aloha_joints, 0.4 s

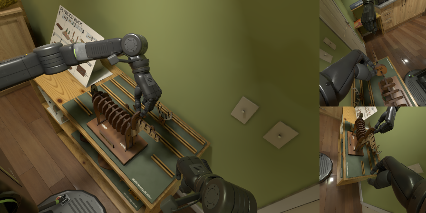R joints 79 85 -61 110 113 -75 -29, 375 -352 1155, 0 0 -100, 58 82 0, 5, tips 15 32 125, 16 61 125, 6 44 74, -10 41 66, -21 39 60. L joints 85 5 -62 64 105 -84 -24, 454 -101 1165, -28 -5 -96, -3 100 -4, 0, tips 15 -39 124, 16 -56 126, 7 -45 64, -10 -42 57, -22 -42 52. Torso joints 378. Base. Camera 145 -382 1703, 54 36 -76, 68 -72 14
[1.476, 0.089, -1.080, 1.125, 1.826, -1.474, -0.411, 0.00, 0.015, -0.039, 0.124, 0.016, -0.056, 0.126, 0.007, -0.045, 0.064, -0.010, -0.042, 0.057, -0.022, -0.042, 0.052, 1.374, 1.488, -1.058, 1.919, 1.973, -1.304, -0.511, 0.06, 0.015, 0.032, 0.125, 0.016, 0.061, 0.125, 0.006, 0.044, 0.074, -0.010, 0.041, 0.066, -0.021, 0.039, 0.060, 0.378, 0.000, 0.000, 0.000]

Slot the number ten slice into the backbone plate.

[1.470, 0.089, -1.083, 1.125, 1.824, -1.472, -0.408, 0.00, 0.016, -0.046, 0.122, 0.017, -0.049, 0.123, 0.007, -0.045, 0.065, -0.010, -0.041, 0.058, -0.021, -0.042, 0.052, 1.374, 1.488, -1.058, 1.919, 1.973, -1.304, -0.510, 0.06, 0.015, 0.032, 0.125, 0.016, 0.061, 0.125, 0.007, 0.044, 0.073, -0.010, 0.041, 0.066, -0.021, 0.039, 0.060, 0.378, 0.000, 0.000, 0.000]
